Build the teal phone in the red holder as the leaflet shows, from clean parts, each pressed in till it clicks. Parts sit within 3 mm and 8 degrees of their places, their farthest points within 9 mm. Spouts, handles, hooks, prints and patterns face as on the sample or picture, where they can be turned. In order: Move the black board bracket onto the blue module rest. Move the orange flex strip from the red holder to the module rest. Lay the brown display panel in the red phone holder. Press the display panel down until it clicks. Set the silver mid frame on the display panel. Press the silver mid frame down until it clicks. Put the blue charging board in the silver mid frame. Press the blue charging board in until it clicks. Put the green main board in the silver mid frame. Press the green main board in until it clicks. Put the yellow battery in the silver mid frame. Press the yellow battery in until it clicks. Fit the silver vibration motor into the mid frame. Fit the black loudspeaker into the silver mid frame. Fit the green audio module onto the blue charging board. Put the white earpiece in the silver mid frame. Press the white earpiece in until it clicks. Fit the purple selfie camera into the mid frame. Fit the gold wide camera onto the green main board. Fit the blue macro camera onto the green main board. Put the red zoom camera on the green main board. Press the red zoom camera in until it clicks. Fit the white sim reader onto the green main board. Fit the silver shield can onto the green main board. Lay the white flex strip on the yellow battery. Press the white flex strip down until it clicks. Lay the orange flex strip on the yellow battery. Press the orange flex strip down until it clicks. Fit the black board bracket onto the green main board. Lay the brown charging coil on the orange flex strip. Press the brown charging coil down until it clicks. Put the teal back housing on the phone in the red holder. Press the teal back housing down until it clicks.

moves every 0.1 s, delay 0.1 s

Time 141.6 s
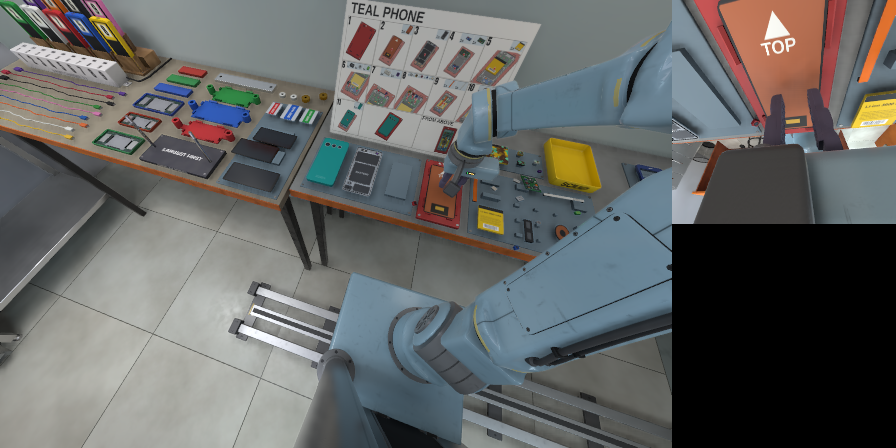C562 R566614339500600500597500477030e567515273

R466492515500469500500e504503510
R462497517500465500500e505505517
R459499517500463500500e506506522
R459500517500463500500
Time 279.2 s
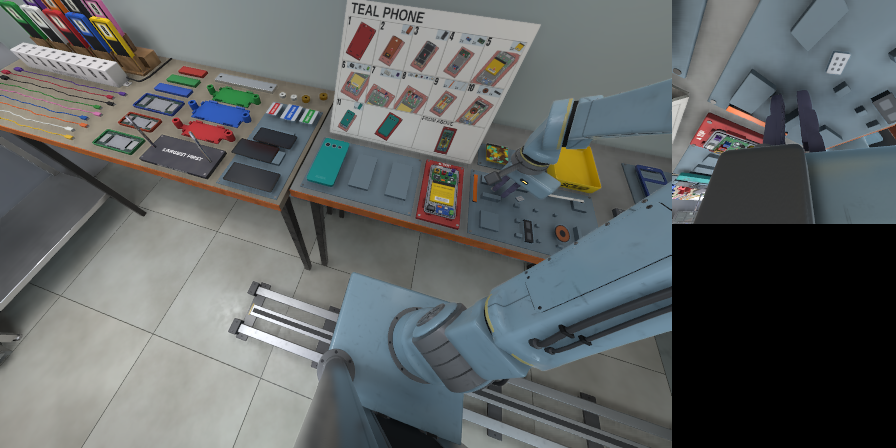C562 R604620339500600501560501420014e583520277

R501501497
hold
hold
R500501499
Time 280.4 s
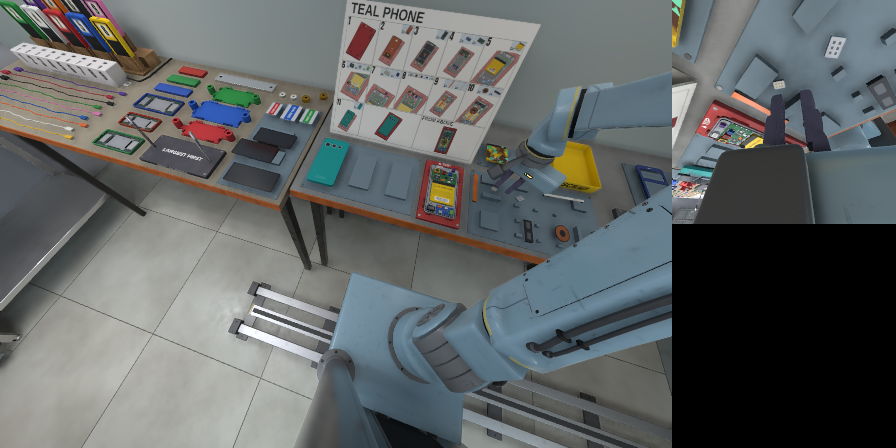C562 R602614339500600500560500420017e580518275

R497500503
hold
hold
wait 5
R503504499500499500497e506502499
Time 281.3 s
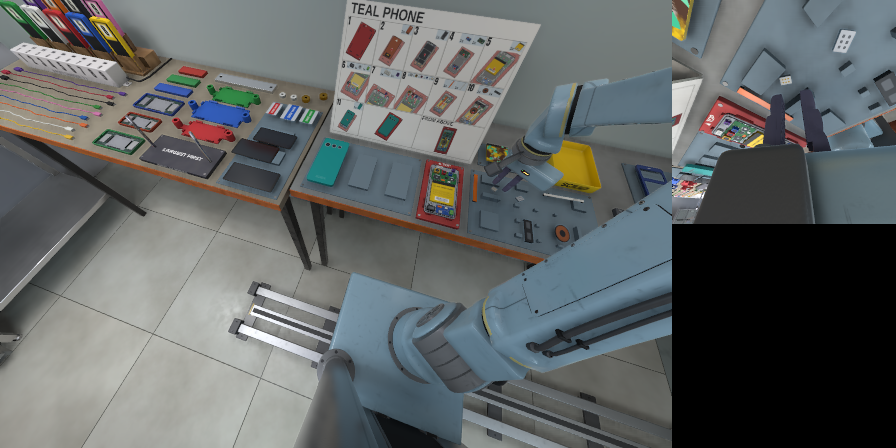C562 R601614340499600500560500420017e579518276

R506509498
R507510498
R505508499
R503507499
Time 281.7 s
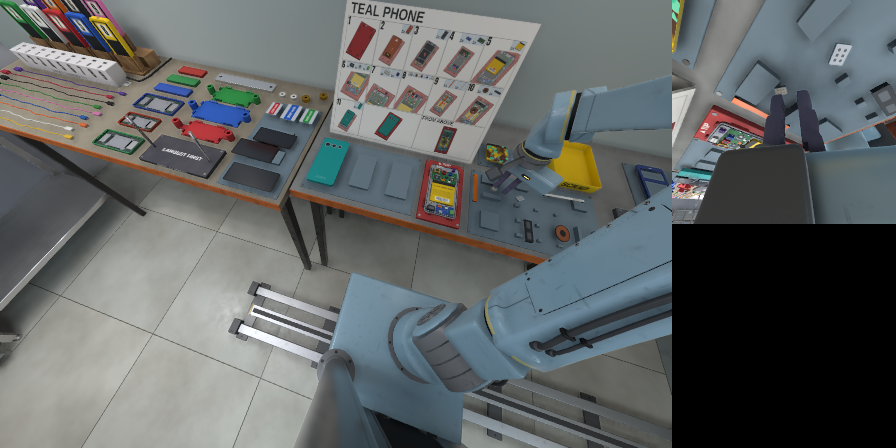C562 R603617339499600500561500421014e582519276

R501506499
R500505500
R500503500
R500502499
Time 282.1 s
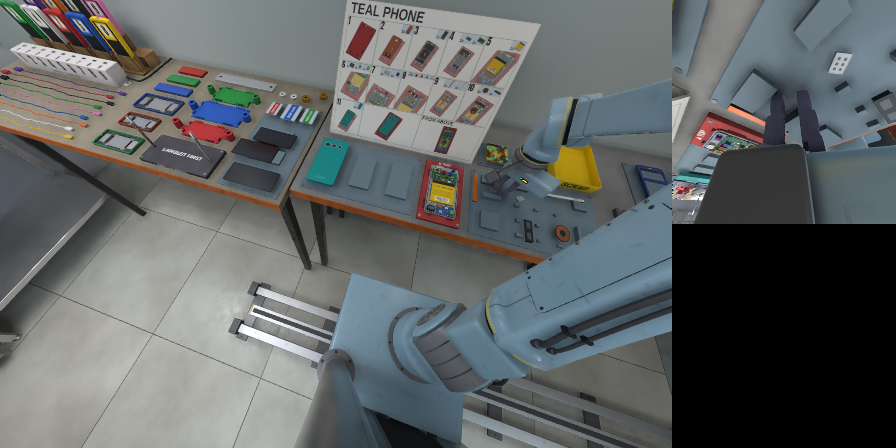C562 R604619339499600500561500421014e584520277

R500501497
R500501496
R500501496
hold
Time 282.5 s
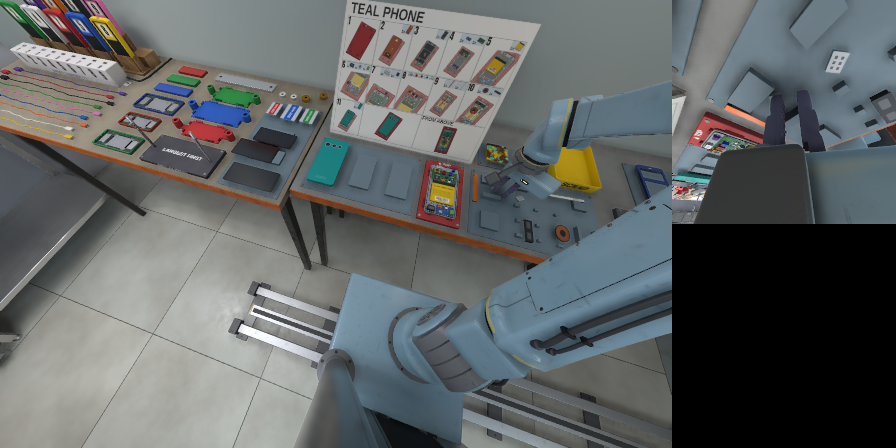C562 R604619338500600500561500421014e583520277

hold
hold
R500496500
R500491500500500500503
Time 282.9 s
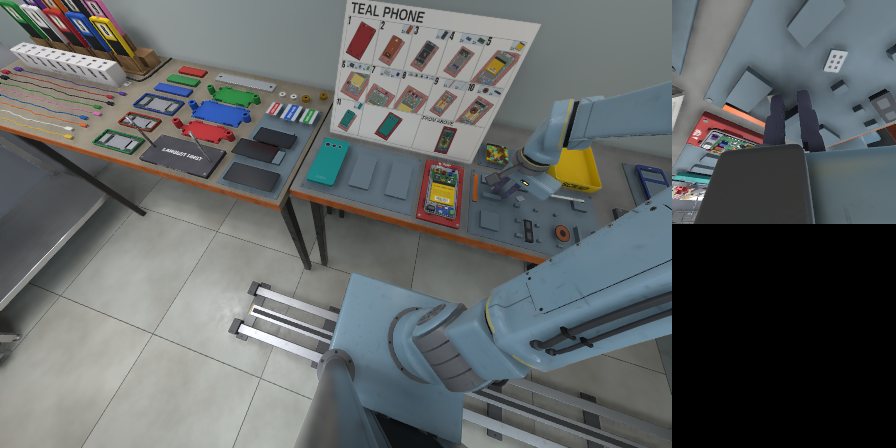C562 R604619338499600500561500421014e583520276

R497487502
R494486504
R493491505
R495496504
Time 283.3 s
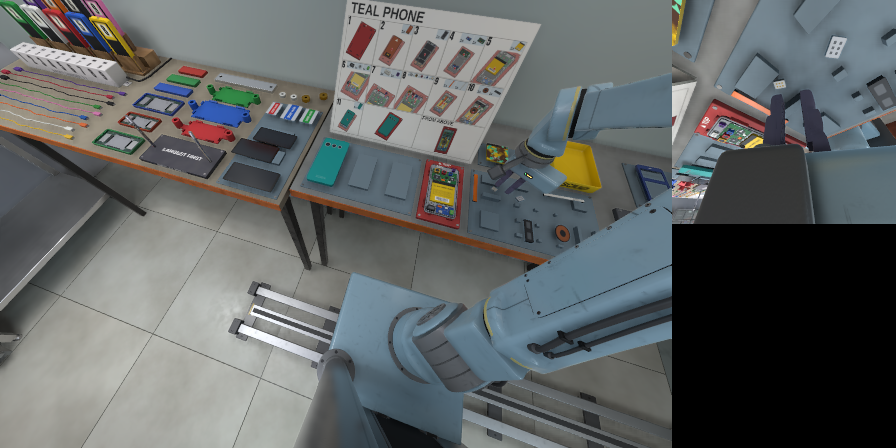C562 R602614339500600500561500421017e581518275

R497499503
hold
hold
hold
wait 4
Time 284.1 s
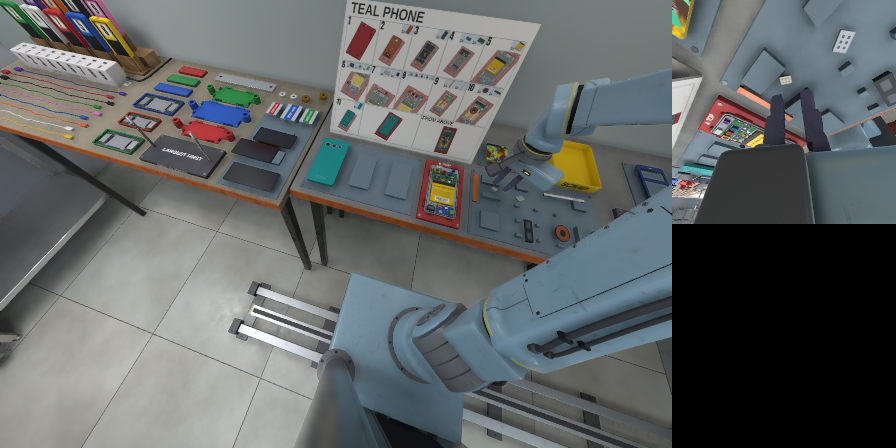C562 R601614340500600500561500421017e580518275

R503505499500500500497
R506510498500501500500
R507510498
R505508498
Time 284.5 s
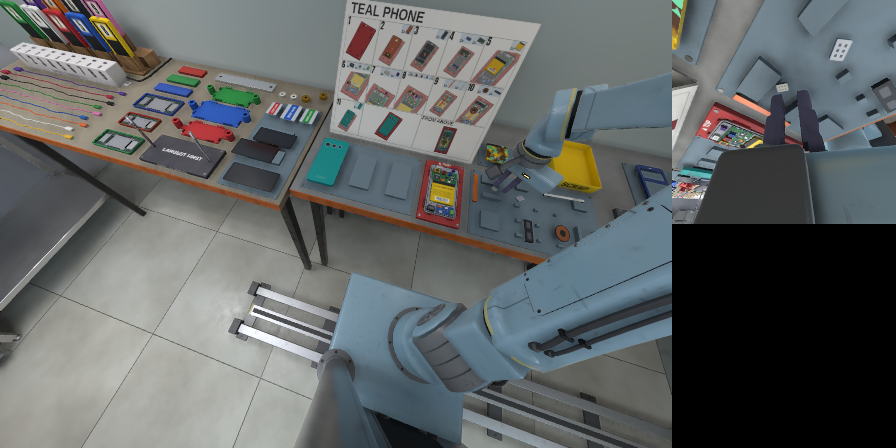C562 R603616339500600500560500420014e581519276

R502507499
R501507500
R500505500
R500503500
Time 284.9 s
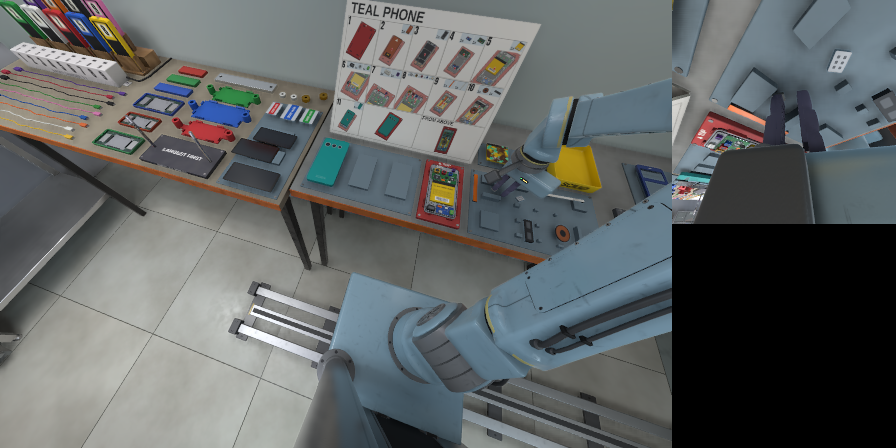C562 R604619339500600500560500420014e583520277

R500502499
R500502497
R501502496
R501502496
hold
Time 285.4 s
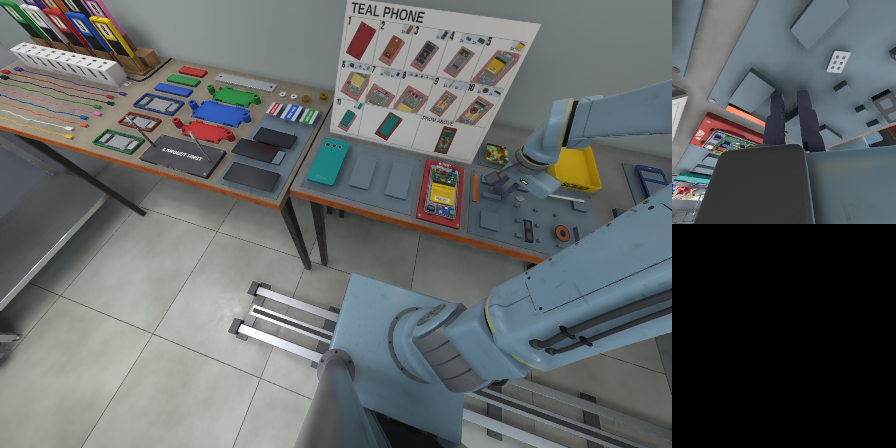C562 R604619339500600501560501420014e583520277

hold
R500502498
hold
hold
R500498499
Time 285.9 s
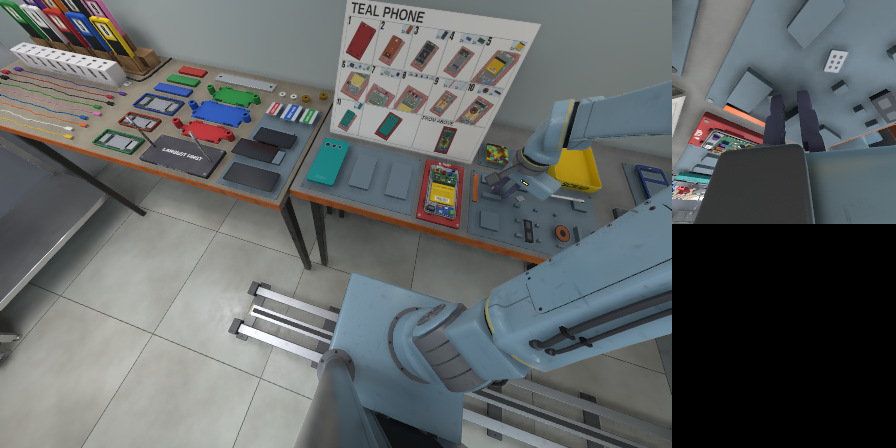C562 R604619338500600501560501420014e583520276

R500493499499500500503
R498488501
R495486504
R493490505
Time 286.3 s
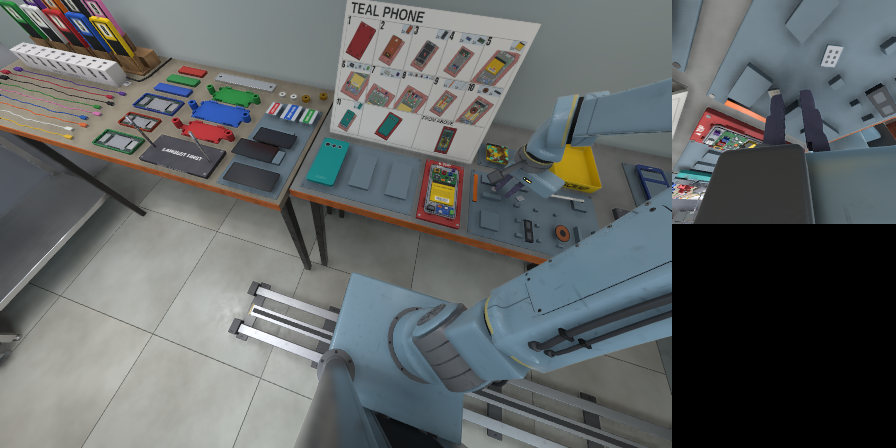C562 R604617338500600500560500420017e581519275

R494495505
R496498503
hold
hold
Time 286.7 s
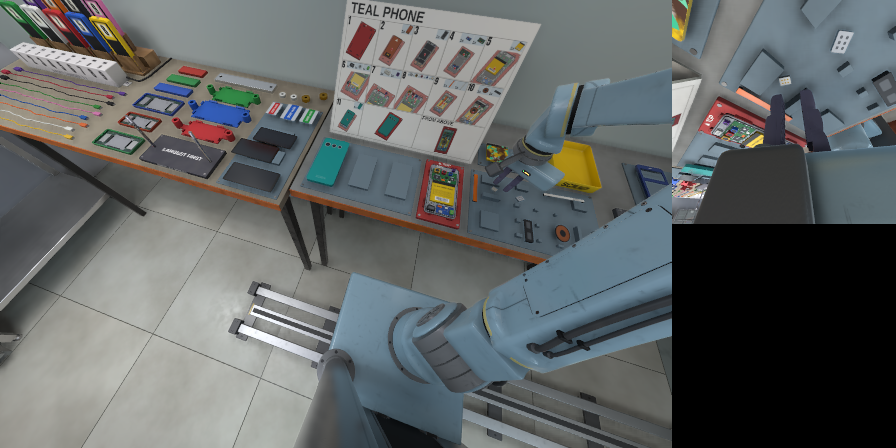C562 R601614340500600500560500420017e580518275

hold
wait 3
R503505499500500500497
R506509498
R507510498
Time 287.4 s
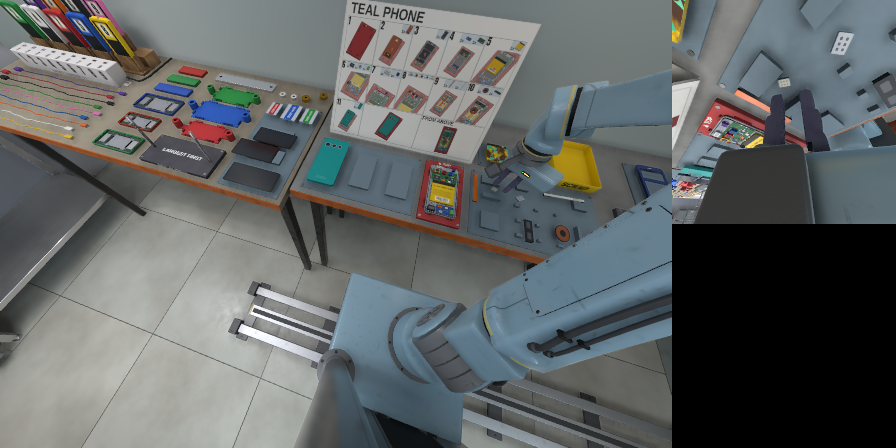C562 R602615340500600500560500420014e580518275

R505508499
R503508499
R501507500
R500505500
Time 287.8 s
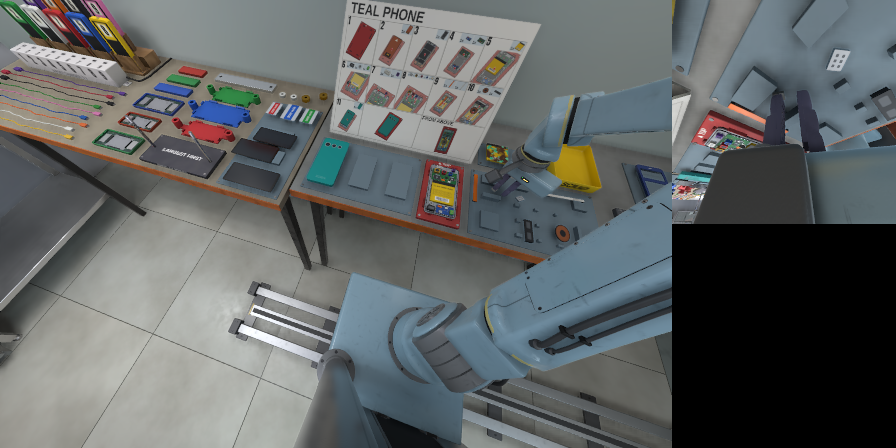C562 R604619339500600500560500420014e583520277

R500503500
R500502498
R501502497
R501502496
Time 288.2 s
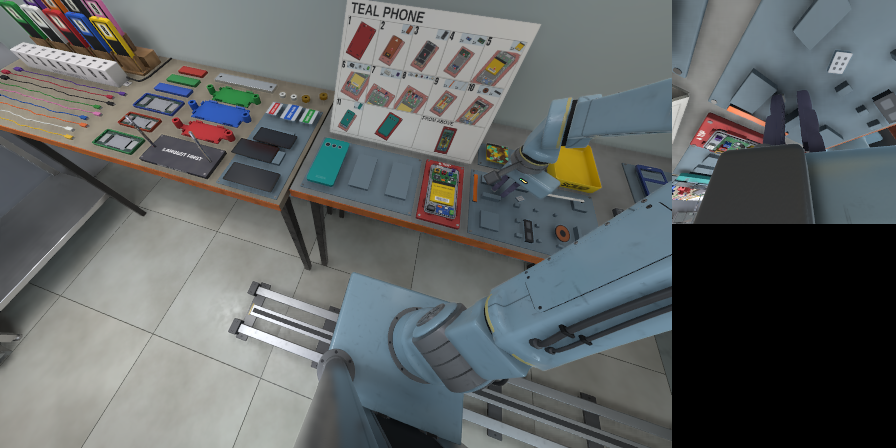C562 R604619339500600500560500420014e583520277

R501502496
hold
hold
hold
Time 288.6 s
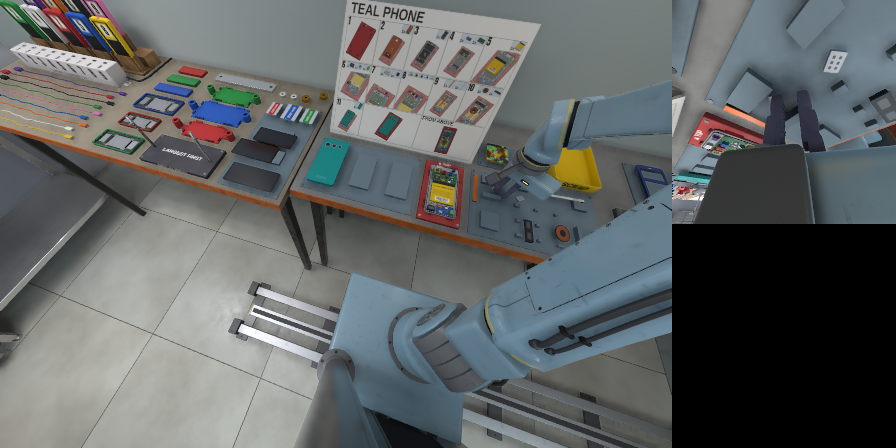C562 R604619338500600500560501420014e583520277

R500497498
R500492499500500500503
R497487503500500499500
R494486505
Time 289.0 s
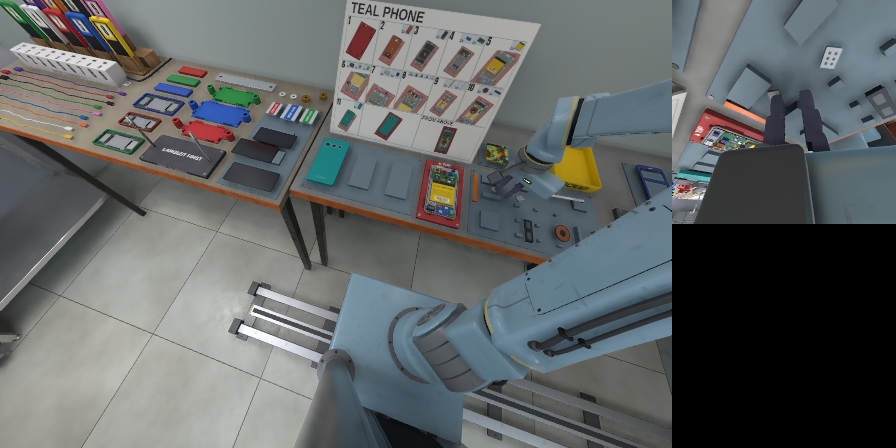C562 R604617338500600500560501420017e582519276

R493491505
R495496504
R498499503
hold
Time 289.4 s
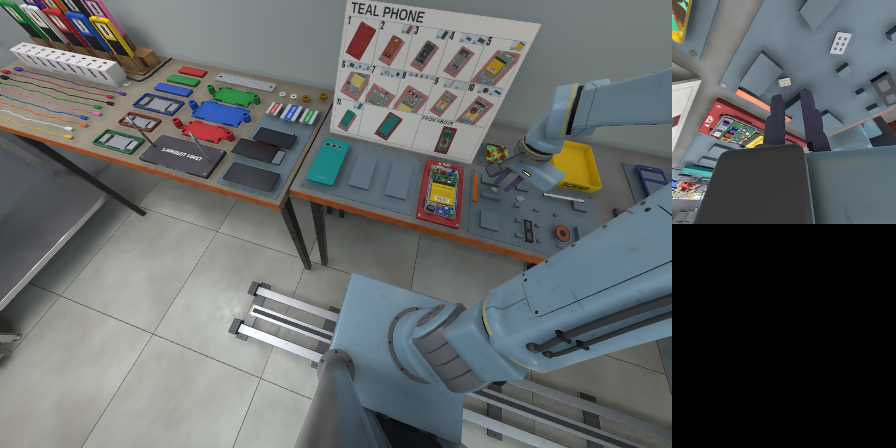C562 R602614340500600500560500420017e579518275

hold
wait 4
R502505499500500501497
R505509498e510503501
R506510498
